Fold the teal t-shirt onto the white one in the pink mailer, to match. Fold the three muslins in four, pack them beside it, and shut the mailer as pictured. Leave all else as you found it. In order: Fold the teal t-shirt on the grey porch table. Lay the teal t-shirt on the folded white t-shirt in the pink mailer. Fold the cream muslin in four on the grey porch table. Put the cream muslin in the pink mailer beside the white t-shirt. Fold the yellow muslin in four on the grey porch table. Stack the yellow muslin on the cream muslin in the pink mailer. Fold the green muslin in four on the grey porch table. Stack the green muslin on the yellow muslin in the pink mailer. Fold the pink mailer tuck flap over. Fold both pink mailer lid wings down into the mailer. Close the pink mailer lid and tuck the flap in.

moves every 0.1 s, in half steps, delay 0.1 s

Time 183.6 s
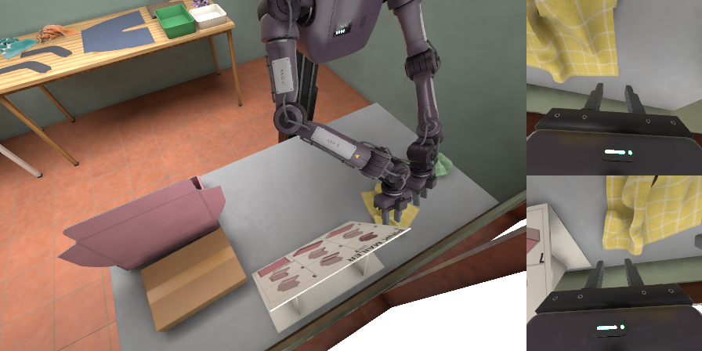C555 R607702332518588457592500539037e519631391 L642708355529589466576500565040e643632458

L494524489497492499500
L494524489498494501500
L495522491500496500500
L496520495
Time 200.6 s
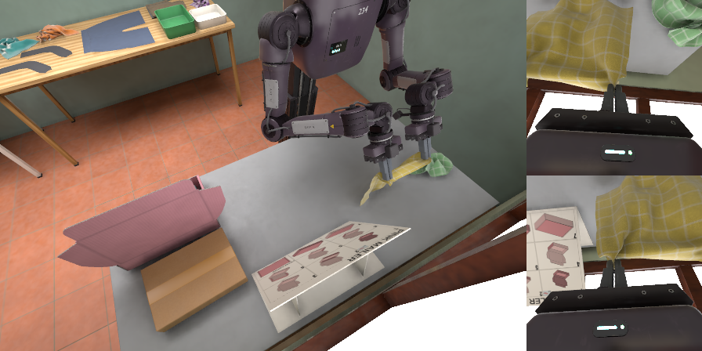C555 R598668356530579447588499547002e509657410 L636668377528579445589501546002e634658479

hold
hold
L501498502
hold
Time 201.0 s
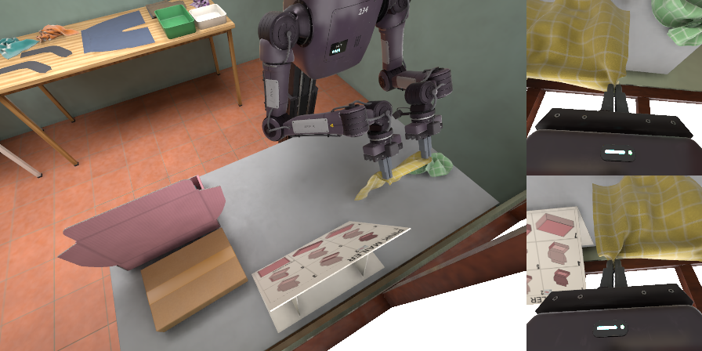C555 R598667357530579447588499547002e509658411 L636667377528579445589501546002e634658479

R496492499e499490492 L501492502e503492503
R496478499e499474492 L503478501e503478503
R496464499e500462494 L503462501e502464499
R496454499e506458500 L501452504e494460496
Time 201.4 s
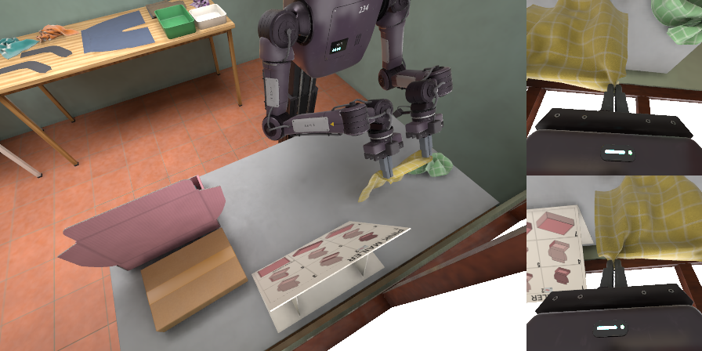C555 R598665357530579446588499547002e509655410 L636665377528579445589501546002e633656479

R496450499e508458504 L501450504e487460494
R496454499e502458499 L503456501e497458497
R496464499e491454488 L503466501e520454503
R496482499e488466485 L503482501e525466506
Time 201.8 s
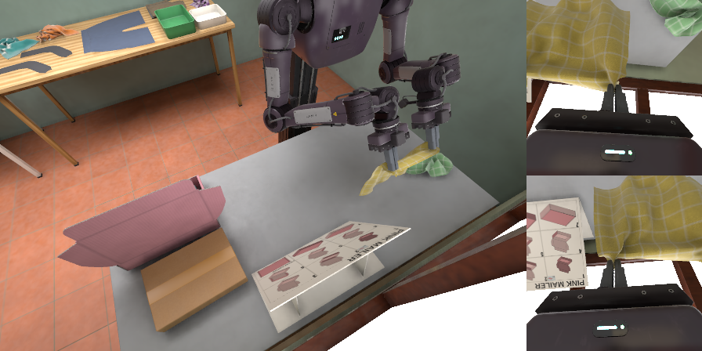C555 R598654357530579447588499547002e511646411 L636655377528579445589501546002e631647478

Re494488489 Le513488502
hold
hold
hold
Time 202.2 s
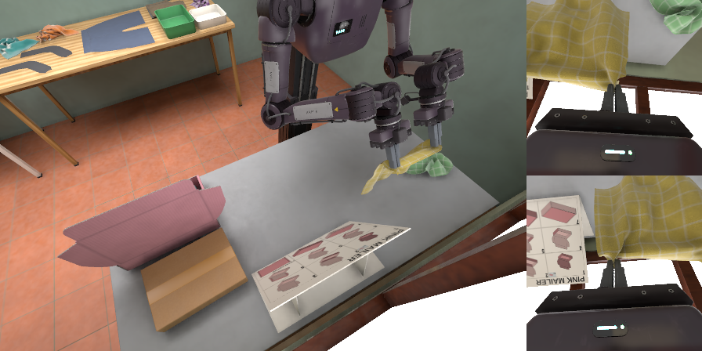C555 R598652357530579447588499547002e509642410 L636652377528579445589501546002e634643479

R496498499
hold
hold
hold
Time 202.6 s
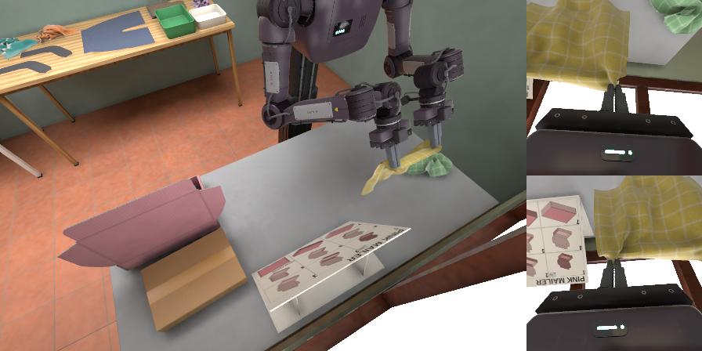C555 R598652357530579447588499547002e510643410 L636652377528579445589501546002e634643479

hold
hold
hold
hold
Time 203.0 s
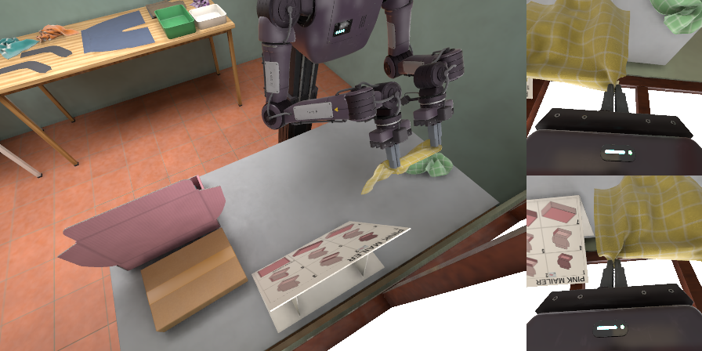C555 R598652357530579447588499547002e510643410 L636652377528579445589501546002e634643479

hold
hold
R497502497 L502502499
R502512482499502503500 L509512484502500499500
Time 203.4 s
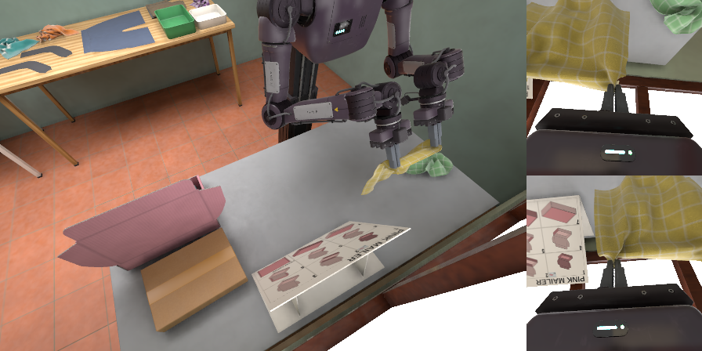C555 R598652357530579447588499547002e510643410 L636652377528579445589501546002e634643479

R509526467 L519524470
R513536461501502504500 L522536466504498501500
R509540467502502506500 L521540471504498501500
R499538485501502504500 L511538490504500501500
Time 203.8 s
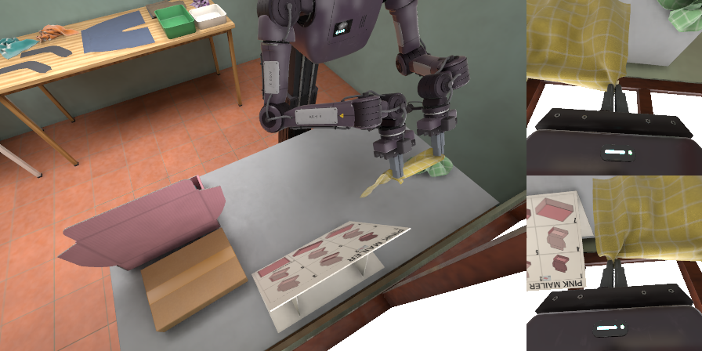C555 R601658350528580447589500546002e508639402 L639659371528580447588500547002e643638477

R489534504503500503500 L502534510504500501500
R480532522503500503500 L493534526504498501500
R476534534504502505500 L487534539504498501500
R472534540504502505500 L484534544505498502500
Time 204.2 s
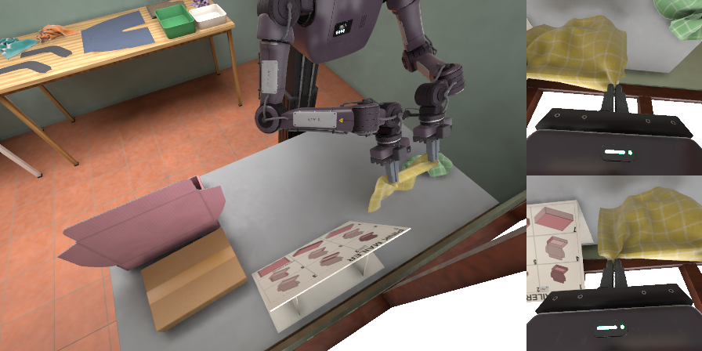C555 R599666353527582449589500546002e504637399 L638666373526582449589500546002e649636479

R472534540504500505500 L484534544507498502500
R473536537504500505500 L485534542506498500500
R474536533504502505500 L485536540506498500500
R476536532504502505500 L486536537507498502500e518494519
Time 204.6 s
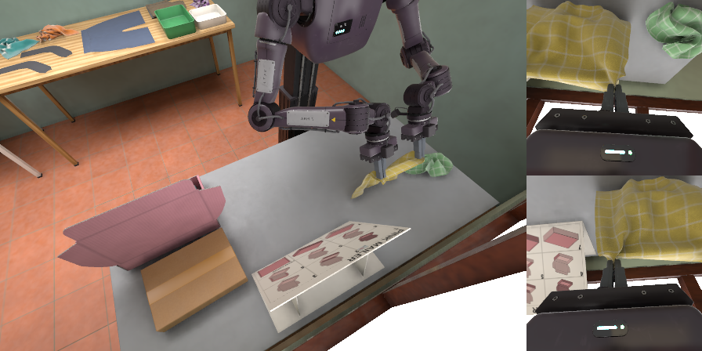C555 R595673361525584452589500546002e498638402 L634673382525584452589500546002e649636486

R476534532504500505500 L486536537e518490519
R476536534506500504500e479496501 L488536538504498501500e515492522
R474536535506502504500e480494499 L487536541507498502500e512492521
R474532535504502505500 L487534539507500502500
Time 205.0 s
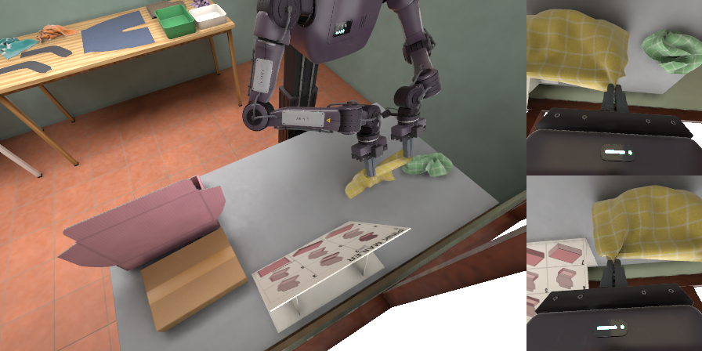C555 R591681369523587456589500546002e493637403 L630681390523587456589500546002e653635491

R474532535504500505500 L487532539506500500500
R474530535504500505500 L485530542506498500500
R473530537504500505500 L485530542507498502500
R472526540504500505500 L483526542507498502500
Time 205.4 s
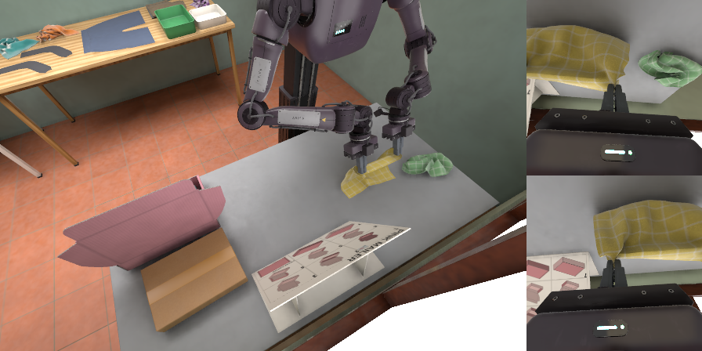C555 R587687377522589459589500546002e489636403 L625687398521589459589500546002e655633495

R472524540506500504500 L483524547506498500500
R470522545506502506500 L482524551506498500500
R467522550506502506500 L479524554507498502500
R466522553505500507500 L478522557507498502500
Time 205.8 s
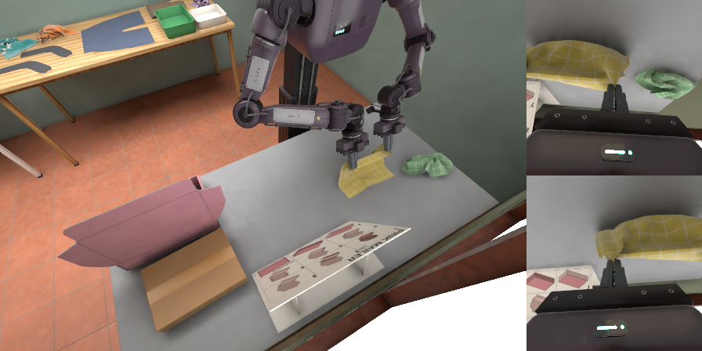C555 R582692387519591463589500546002e485635405 L620692407519591463589500547002e656632500

R465522551505500507500 L477520555507500502500
R468518548506500504500 L479520552507500502500
R471516543506500504500 L482516549507498502500
R474512535504500505500 L487514541506498500500
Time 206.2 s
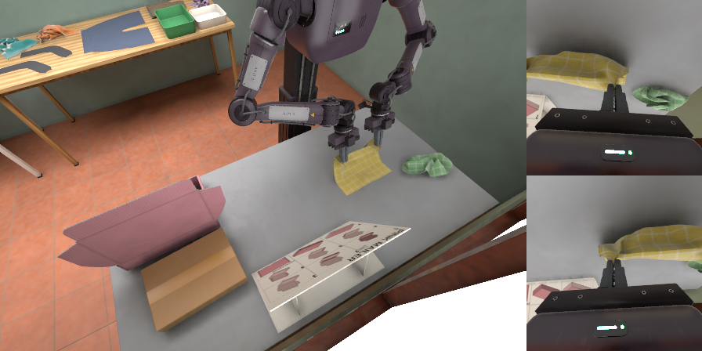C555 R576696398517593468589500546002e480634407 L615696418516593467589501546002e657629504

R480510527 L492510531
R486506514 L498506518
L503504508502498499500e501500497
hold
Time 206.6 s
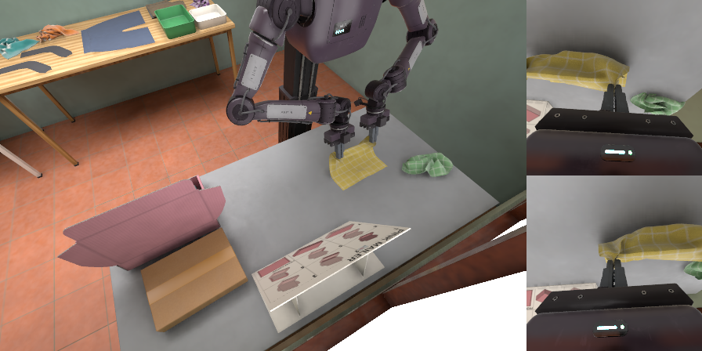C555 R573697402516594469589500546002e479633406 L612697423516594469589501546002e659628506

hold
L504504505501500497500
hold
hold
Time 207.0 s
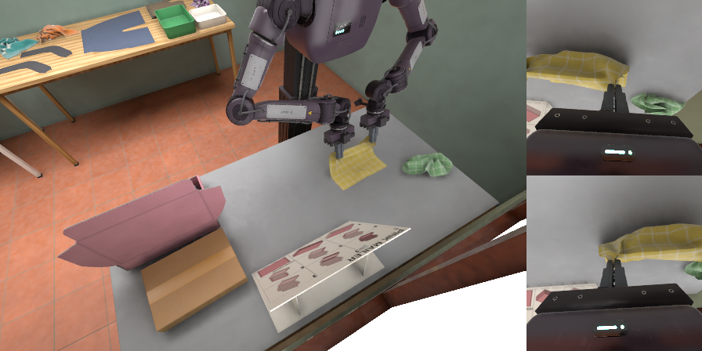C555 R573697402516594469589500546002e478633407 L612697423515594469589501546002e659628505

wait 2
R497508492 L509506497
R503512484 L514512491
R505516479 L514516486499498496500
R507518478496500501500e516494475 L515520484
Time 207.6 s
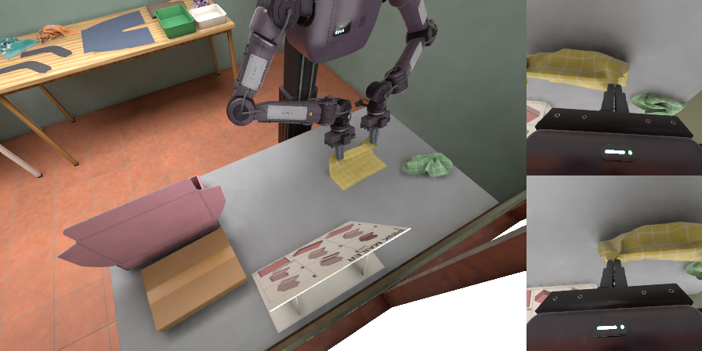C555 R574698401516594469589500546002e479634406 L613698422515594469589501546002e659629505

R508520476e517490466 L517520483499500496500
R507520474496502499500e514490474 L517522483499500496500
R507520478e511492479 L517522483
R505522479496500501500 L513522484497498497500
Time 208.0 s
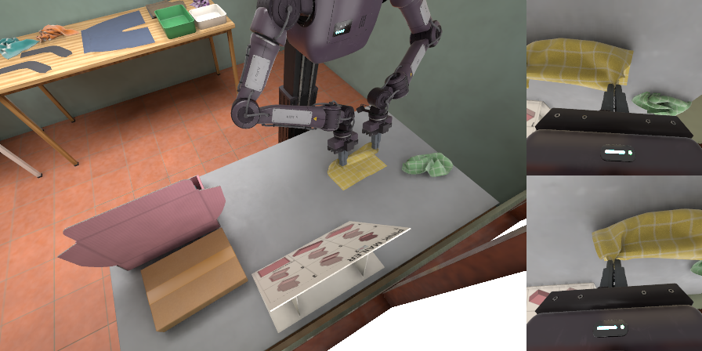C555 R577702396517593467589500546002e483632401 L615702417517593468589500546002e661627500

R505524479496500501500 L514524486
R505526479496500499500 L516526486497500497500
R505526479496500499500 L513528484497500497500
R503528478496500499500 L514530486496500495500
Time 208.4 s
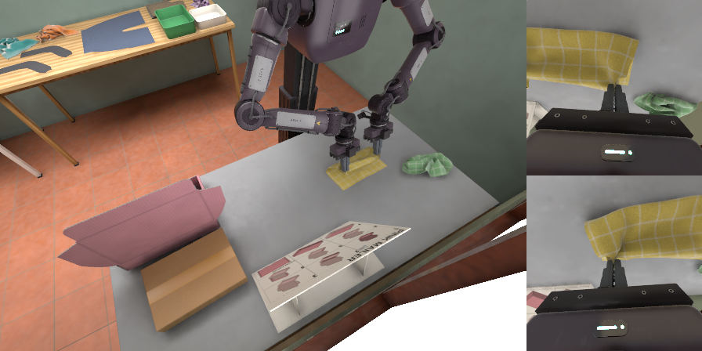C555 R580707392518592465589500546002e486631397 L617707413518592466589500546002e662627497

R503530480496500499500 L514530486496500495500
R504528482495500498500 L514528486497498497500
R504526482 L513528489497498497500
R500524483496500499500 L512524491497500497500
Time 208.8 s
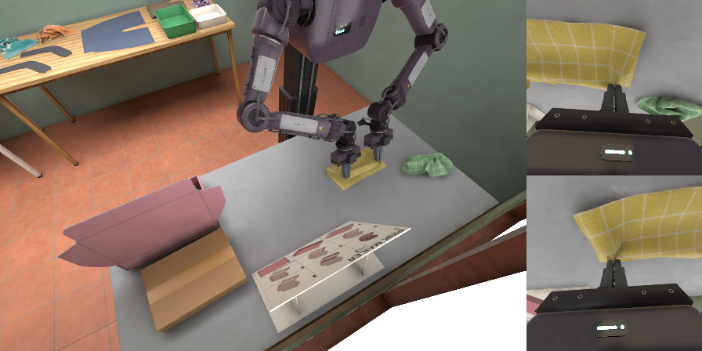C555 R582713388519591463589500546002e490629393 L619713410519591463588500547002e662627492

R500520487 L511520494497500497500
R498514490 L509516497
R495508493498500501500
R494504496
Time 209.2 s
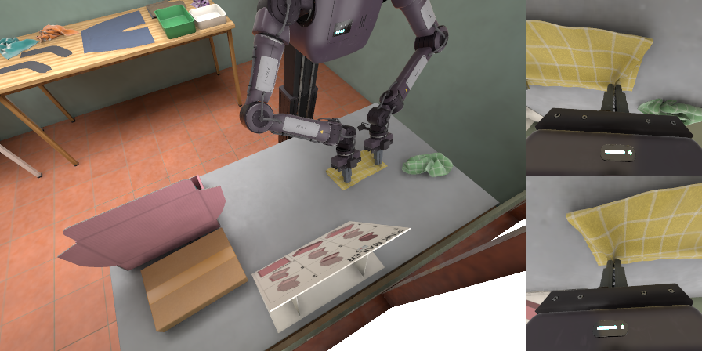C555 R583717385520590462589500546002e492629392 L620717408520590461589501547002e662627490

hold
hold
R490500495499500503513 L512500504499498498513
R485500493499500503528 L515500507499498498528
R480500492 L518500508501500497500
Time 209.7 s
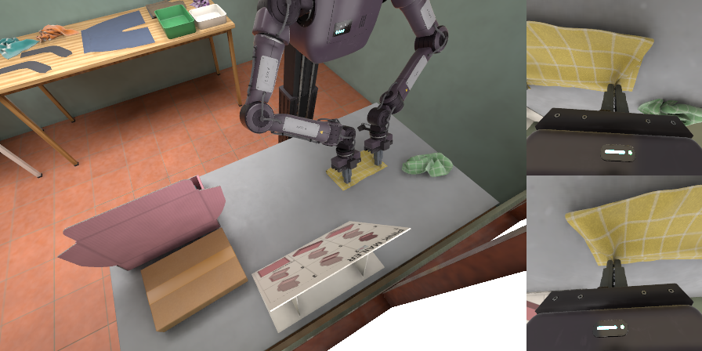C555 R583717385520590461589500547002e492629392 L621717407520590461588501547002e662627490

R480500492498502501523 L519500510501500497530
R490496497 L506496506
R496494499 L504496505499500498518
R496494501 L501496504
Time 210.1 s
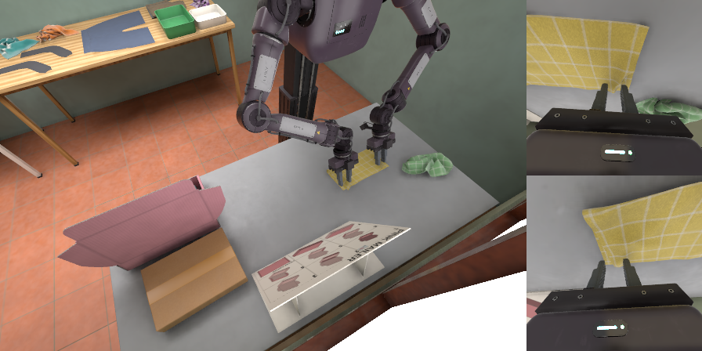C555 R580717384520590461589500546032e490628391 L624717409520590461588500547030e663626492

R496496501 L501496502
hold
R498500501500500500503
hold
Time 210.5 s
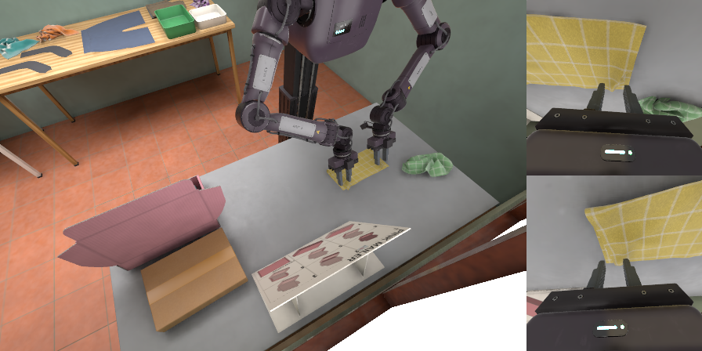C555 R579716384520590461589500546032e489627391 L624716409521590461588499547034e664625492

hold
hold
hold
hold
R500486500501500502500 L499486503500500500503e506494500
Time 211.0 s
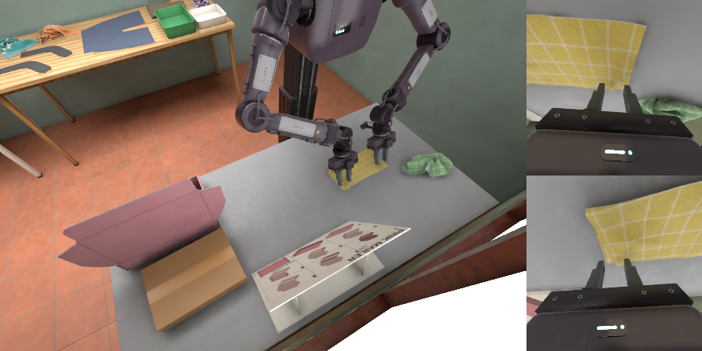C555 R579716383520590461589500546035e489627391 L624716409521590461588499547034e664625492

R502474499503500503503 L498474505500500500504e508492504
R504468499505500502500 L496468506e507492508
R502466499508500504500 L495466508
R504468501508500504500e501518521 L493470509
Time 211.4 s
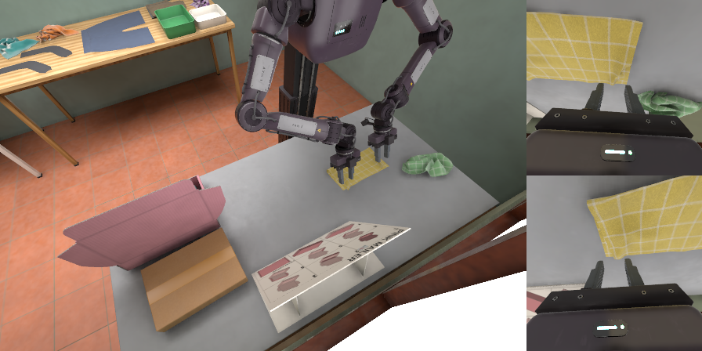C555 R580711383518591463589501546038e488628393 L624711410521590461588499547038e665624493

R504476501508500505500e511522524 L491476512
R511482502511500507500e525532533 L481484513
R519490510516500509503e544542544 L467490514500500500503
R535496519521500511500 L443494519
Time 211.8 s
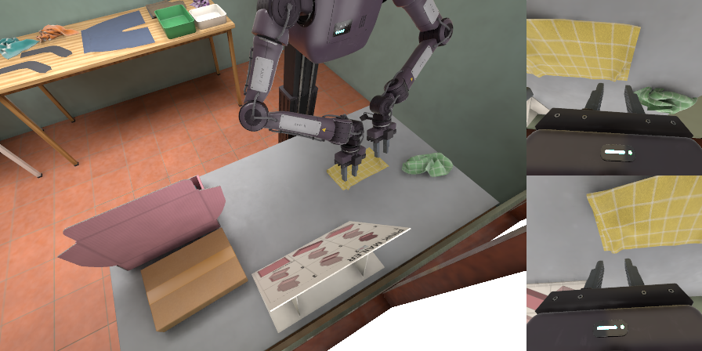C555 R582706383514595471589501546038e490634399 L620706412521590461588499547038e666623495

R550496526524502513500 L422496520
R561496533524502515500e629542579 L409498520
R564498536524500515500e632526582 L407498519
R557500533523498511500e609508565 L419498517
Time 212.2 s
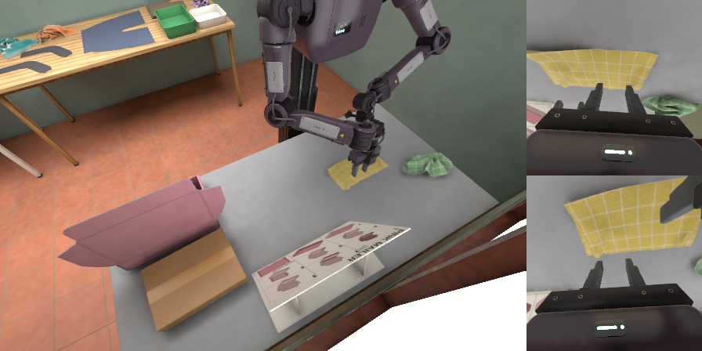C555 R594705389504599489589501545041e511644414 L603705416521590461588500547041e662626488

R541498525517500506500e574496539 L437498514
R523496515508500504500e538496516 L464498507
Re512498504 L486500503
hold
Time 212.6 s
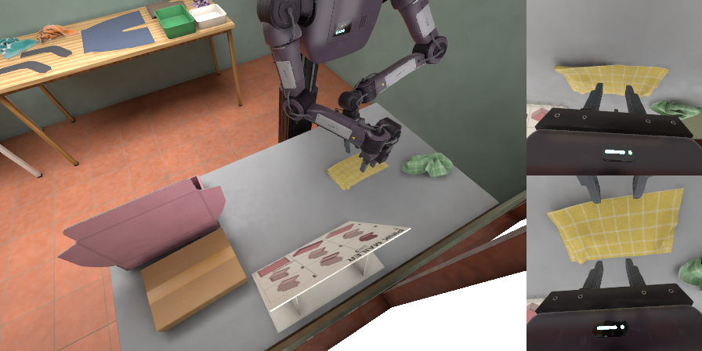C555 R601705394499600500589501546041e529644424 L592705418521590461588499547041e657630478

hold
R501510502 L500508500
R501520504 L501518497
R501526504 L501526496
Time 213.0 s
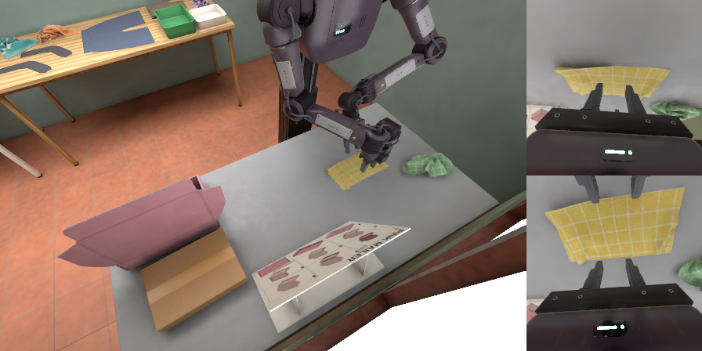C555 R602707394499600499589501546041e528644423 L592706418521590461588500547041e657630478

R500528506 L501528496
R500530506 L501528497
R501528504 L499526498
R501526502 L497524499
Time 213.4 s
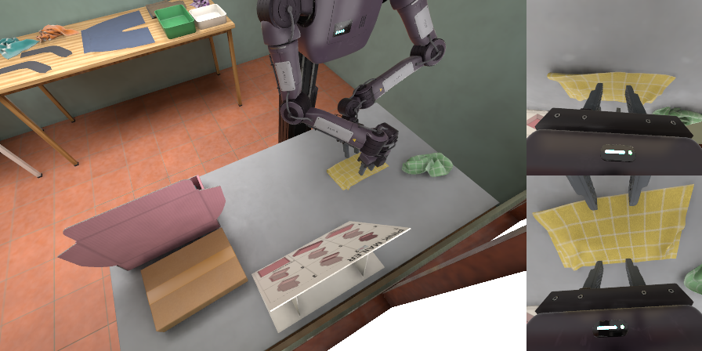C555 R602713395499600499589501546041e525644418 L592713417521590461588499547041e656631477

R499524504 L500522500
R499522504 L500522500
R499522503 L500520500e495500493
R498516501 L500516500e497500492
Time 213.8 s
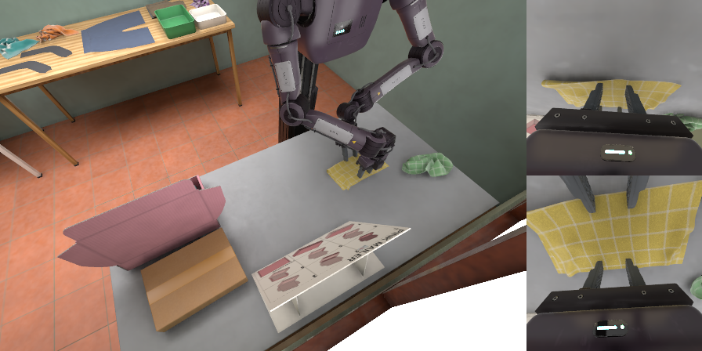C555 R602719395499600499589501546041e524643415 L592718417521590461588499547041e654632476

R498512501 L497510499e497502497
L498506501e498502501
hold
hold
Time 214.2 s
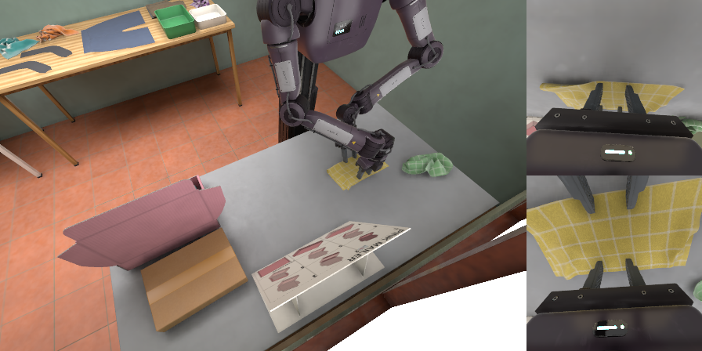C555 R602720395500600499589501546041e524642413 L592719416521590461588500547041e653632475

R498504501501500502495 L501504502500500500495
R497504503 L499504504
L499504504502500499495
hold
hold
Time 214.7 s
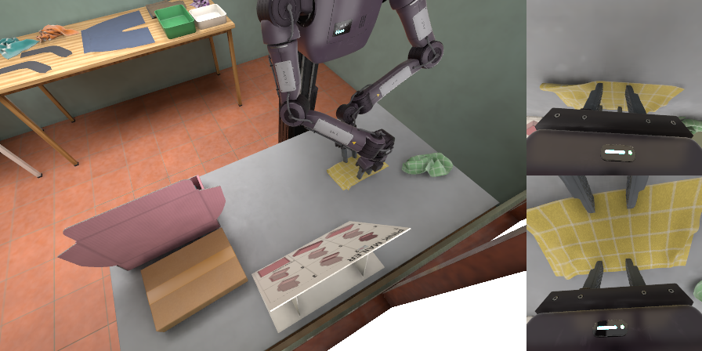C555 R602720395500600499589501546041e524642414 L592719416521590461588500547041e653632475

hold
R497504503500500500494 L501504504500500500494
hold
hold
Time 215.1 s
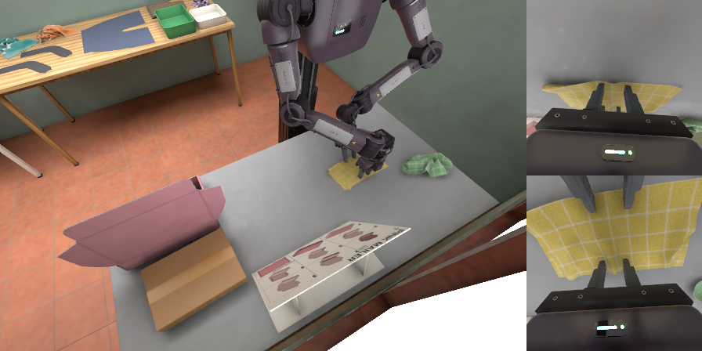C555 R603720395500600499589500546030e524643414 L592719416521590461588500547036e653632475

hold
R495504504501500502495 L499504504502500499495
hold
hold
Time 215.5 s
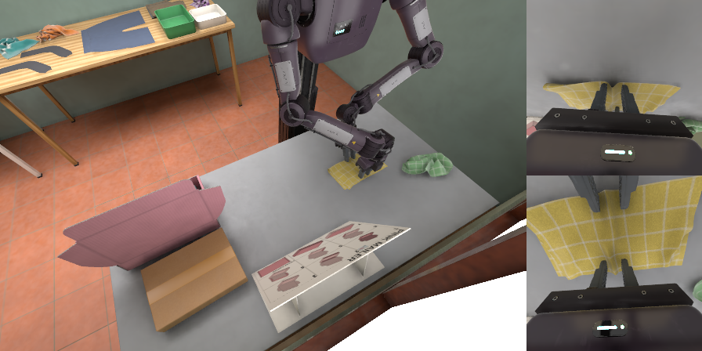C555 R603720395500600499589500546026e524643414 L592719416521590461588500547025e653632475

R495504504500500500494 L499504504500500500494
hold
hold
hold
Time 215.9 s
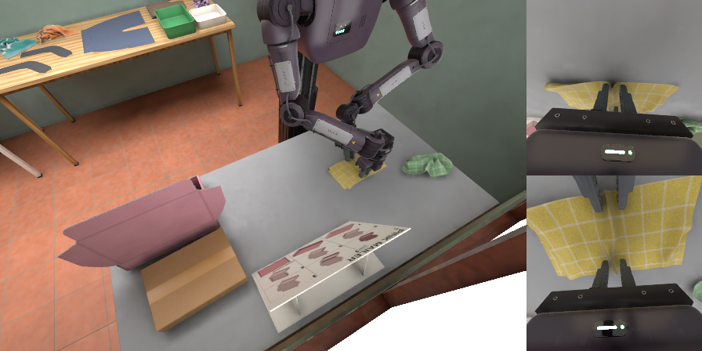C555 R602720396500600499589500546020e524643414 L592719417521590461588500547019e653632475

R496504501501500502495 L499504504502500499495
hold
R495504504
R495504504500500500494 L499504504500502500495
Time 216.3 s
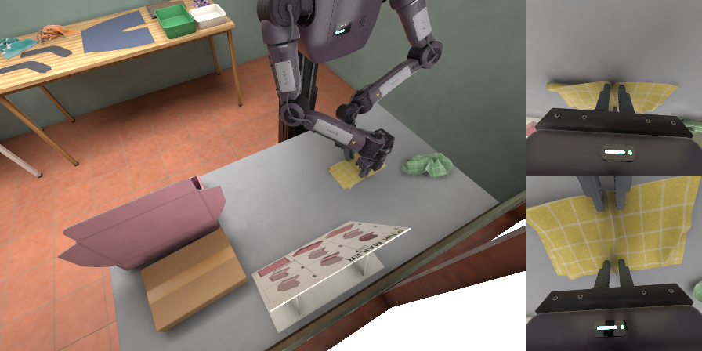C555 R602720396500600500589500546015e524643414 L592719417521590461588500547015e653632476

hold
L499504504
hold
R494504502501502502497 L499504504502500499497
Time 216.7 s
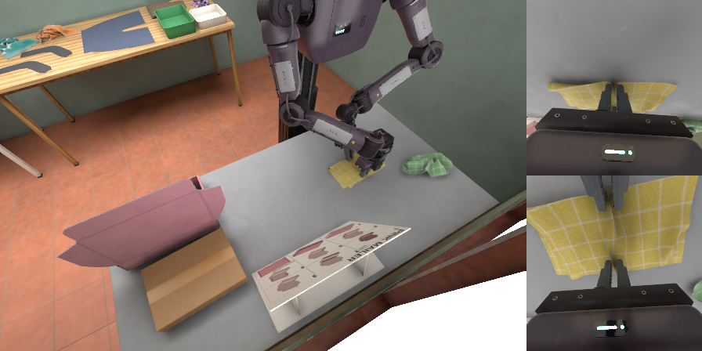C555 R602720396500600499589500546009e524643414 L592719417521590461588500547009e653632475

R495504504
R497504503500500500505 L501504504500500500504
hold
hold
